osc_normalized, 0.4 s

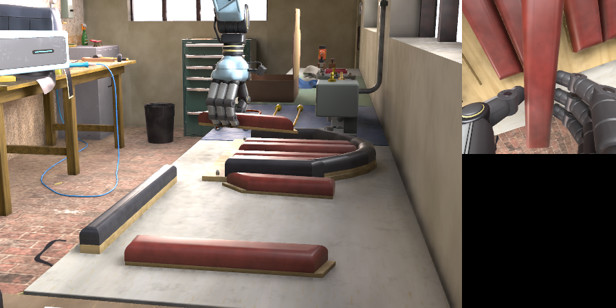R 352 718 121, 1 -6 -100, -17 -98 5, 39, tips 0 -32 174, 30 30 177, 0 31 177, -30 32 177. Camera 1007 -845 394, -38 90 -22, 92 39 0

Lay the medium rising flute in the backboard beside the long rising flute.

[-0.193, 0.440, -0.072, -0.015, -0.008, 0.437, 0.67, 0.000, 0.000, 0.000, 0.000, 0.000, 0.000, 0.000, 0.000, 0.000, 0.000, 0.000, 0.000]
